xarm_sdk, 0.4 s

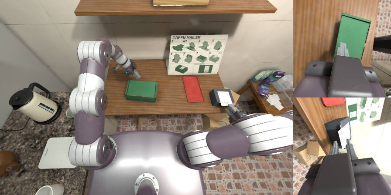R 333 -538 89, 92 -1 -39, 39 -2 92, 28. L 547 59 146, -6 -50 -86, -100 7 2, 0. Base. Head 0 60. Camera 9 -3 792, 50 0 -87, 0 -100 0
right.set_servo_cartesian([333.3, -538.4, 89.2, 112.7, -1.0, 88.8])
right.set_gripper_position(253)
left.set_servo_cartesian([547.0, 59.2, 146.5, 178.6, -30.3, -93.5])
left.set_gripper_position(0)
base.move(0.0, 0.0, 0.0)
head.move(0.0, 60.1)

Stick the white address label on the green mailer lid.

right.set_servo_cartesian([364.9, -538.7, 80.5, 110.5, -0.9, 88.9])
right.set_gripper_position(226)
left.set_servo_cartesian([546.7, 60.3, 146.4, 178.5, -30.4, -93.5])
